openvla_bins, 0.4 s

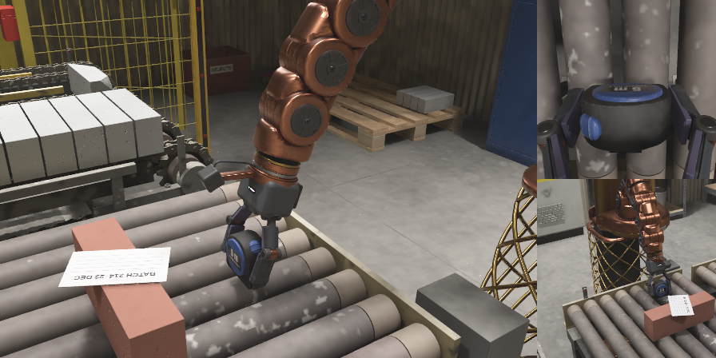R -34 116 752, -30 91 28, -53 -40 75, 72. Camera 1230, 0 -90 -43

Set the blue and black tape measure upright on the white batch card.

103 77 91 124 129 126 154
